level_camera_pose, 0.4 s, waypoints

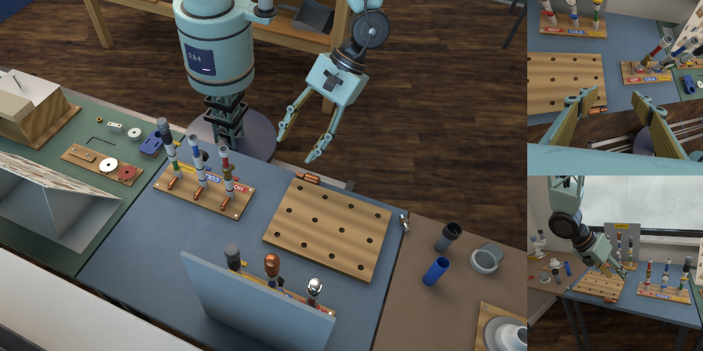R 77 797 705, -45 85 -28, -75 -18 64, 85. Base. Camera 977, -2 80 60, 100 2 0
R519699426455585472425482564085 B500500500

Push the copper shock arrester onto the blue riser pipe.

R529721429495600497410497543085
